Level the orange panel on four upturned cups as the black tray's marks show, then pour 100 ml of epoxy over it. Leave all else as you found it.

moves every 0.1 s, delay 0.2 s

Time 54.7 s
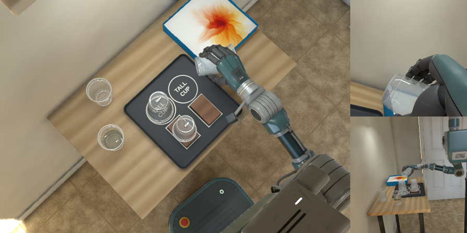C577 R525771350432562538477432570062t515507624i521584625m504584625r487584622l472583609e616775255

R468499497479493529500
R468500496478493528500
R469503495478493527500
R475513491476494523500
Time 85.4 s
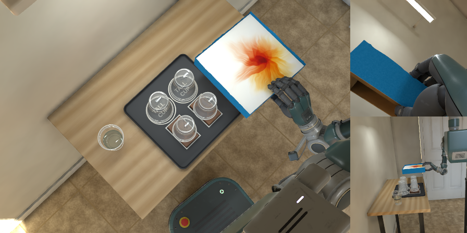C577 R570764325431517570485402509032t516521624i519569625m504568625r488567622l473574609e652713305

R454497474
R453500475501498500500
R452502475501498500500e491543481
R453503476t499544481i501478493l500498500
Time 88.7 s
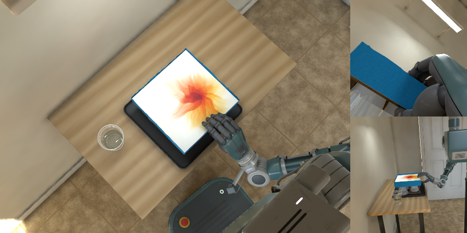C577 R530778305428516568487401509043t515516624i522574625m504574625r487573622l472580609e640755282

R501498498t500486500i500518500m500517500r500518500l500513496
R507499492t500489500i499513500m500514500r500514500l500509496e505495502
R514499485i499506500l500505498e509492500
R518500481l500501500e511490498
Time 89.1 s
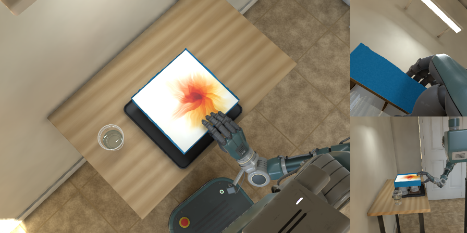C577 R532777304428516568487401509080t515500624i521595625m504594626r487594622l472597606e641754283

R517500482499500500500r500501500
R510500489
hold
hold
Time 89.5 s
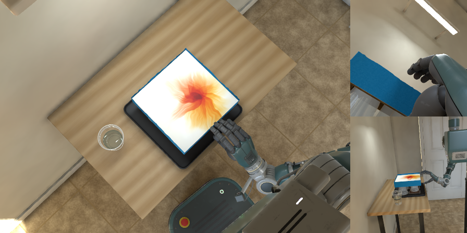C577 R538777297428517567487401510085t514497624i521597625m504597626r487597622l472598606e644751282

hold
hold
hold
R499501500
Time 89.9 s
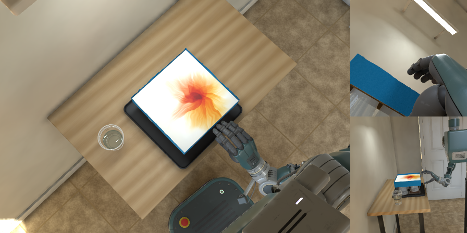C577 R538777298428517567487401510085t514497624i521597625m504597626r487597622l472598606e644751281

hold
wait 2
R499497499
R499491499e501490500
R499483499e500481500
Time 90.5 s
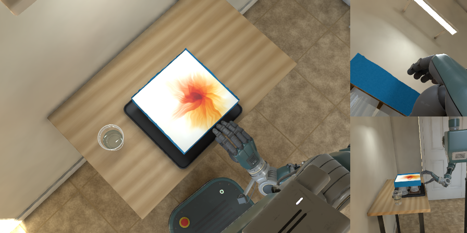C577 R538777298428517568487401510085t514497624i521597625m504597626r487597622l472598606e644751282

R499477499e500475501
R499474499e502474502
R500473500e503474502
R500476500e502476501
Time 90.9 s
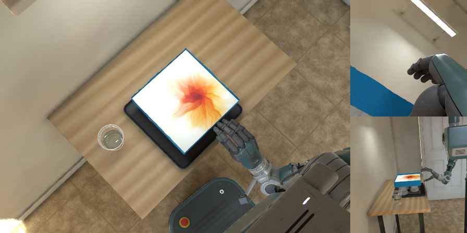C577 R538766298428517567487401510085t514497624i521597625m504597626r487597622l472598606e644742282

R499482500e500479500
R499490499e498486499
hold
hold
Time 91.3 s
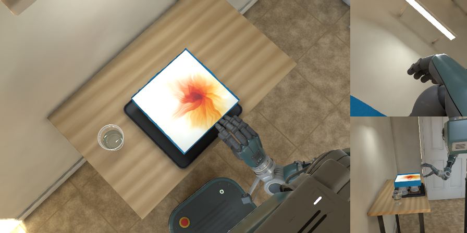C577 R538760298428517567487401510085t514497624i521597625m504597626r487597622l472598606e644734281

hold
R499499500
hold
R496496499499500503500t501498501i500502500m500502500r500503500l500502499
R492491497496499508500
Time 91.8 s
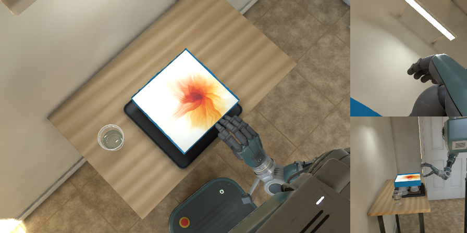C577 R538760298428517568487401510085t514497624i521597625m504597626r487597622l472598606e644733281

R484486495490497515500
R474483493485494522500
R464486490480492524500
R457494487476490523500
